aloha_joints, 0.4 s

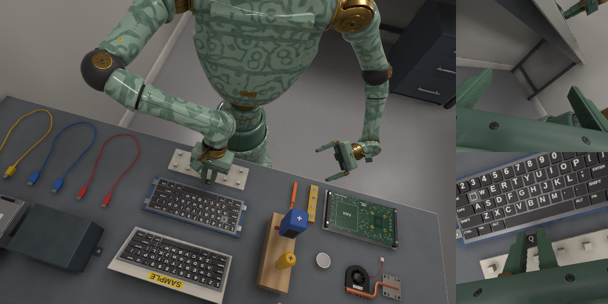R joints 91 25 -110 109 -149 90 79, 465 -101 903, 33 -9 -94, -24 -97 0, 15. L joints -8 43 -19 57 -55 93 -137, 281 331 747, 46 -88 -9, -74 -44 51, 110. Torso joints 354. Base. Camera 786 -64 1658, -49 2 -87, -8 99 7
[-0.147, 0.743, -0.336, 0.993, -0.955, 1.626, -2.399, 1.00, 1.590, 0.445, -1.913, 1.900, -2.596, 1.577, 1.380, 0.14, 0.354, 0.000, 0.000, 0.000]

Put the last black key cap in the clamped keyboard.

[-0.149, 0.744, -0.335, 0.995, -0.955, 1.625, -2.398, 1.00, 1.538, 0.221, -1.836, 1.422, -2.455, 1.453, 1.132, 0.00, 0.354, 0.000, 0.000, 0.000]
